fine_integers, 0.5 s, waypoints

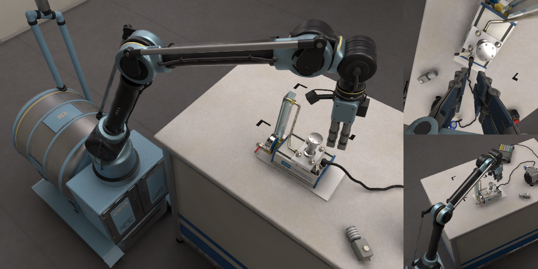R 982 275 201, 15 3 -99, -24 97 -1, 20. Camera 1052 -384 899, -40 48 -78, 77 64 0
98195,27540,20115,-3604,29639,191,2004

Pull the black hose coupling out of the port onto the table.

98982,27095,9977,-4023,32042,-165,2002
